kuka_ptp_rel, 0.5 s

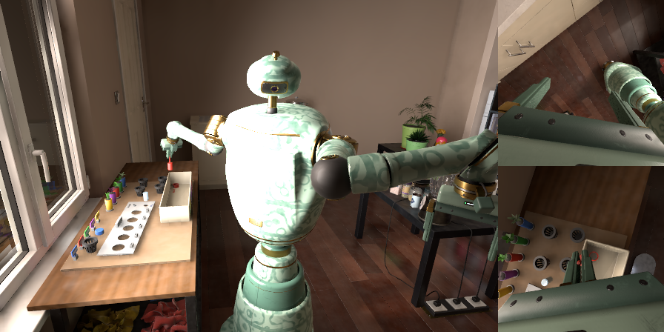R joints -44 36 99 66 64 -89 48, -150 -833 221, -13 -48 -87, -96 29 -1, 5. L joints 104 13 73 113 33 127 7, 212 580 392, 0 0 -100, 0 -100 0, 110. Torso joints 322. Base. Camera 951 556 772, -76 -56 -33, -60 80 1

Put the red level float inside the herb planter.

R: PTP_REL {A1 4.92, A2 1.36, A3 -6.01, A4 -11.18, A5 -10.84, A6 10.01, A7 6.67}
R: GRIP(0.3)
L: PTP_REL {A1 0.01, A2 0.09, A3 0.03, A4 -0.04, A5 0.03, A6 -0.01, A7 -0.03}
